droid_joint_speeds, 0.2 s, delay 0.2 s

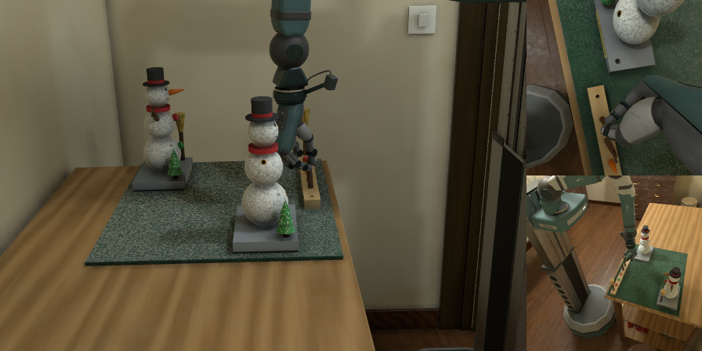R joints -15 69 107 3 -21, 400 95 82, -48 -36 -80, 64 48 -60, 0, tips 16 37 124, 17 53 125, 7 44 69. Torso joints 941. Base. Camera 467 1360 517, 2 -94 -34, -100 -1 -3

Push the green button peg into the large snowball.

[-0.11, -0.01, 0.06, -0.06, -0.99, 1.00, 0.002, 0.007, 0.000, 0.000, 0.000, 0.000, 0.000, 0.000, 0.000, 0.000, 0.000, 0.000, 0.00]
